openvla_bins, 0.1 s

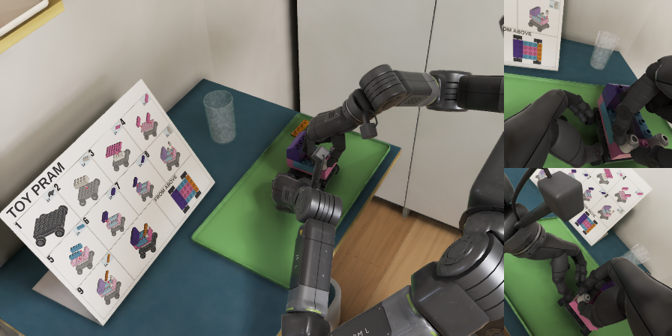R 155 -14 1300, 4 72 69, -98 -10 17, 7, tips 15 34 124, 24 55 125, 6 56 125, -10 43 56, -22 42 51. L 113 34 1344, 41 -6 91, 90 15 -40, 44, tips 16 -18 124, 24 -76 125, 7 -77 125, -10 -40 66, -21 -39 59. Base. Camera 1034, -8 -70 -71

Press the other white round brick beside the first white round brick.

128 129 129 128 128 128 0 128 128 128 128 128 128 128 128 128 128 128 128 128 128 128 128 128 128 128 128 128 116 128 128 128 128 128 128 128 128 128 128 128 128 128 128 128 128 128 128
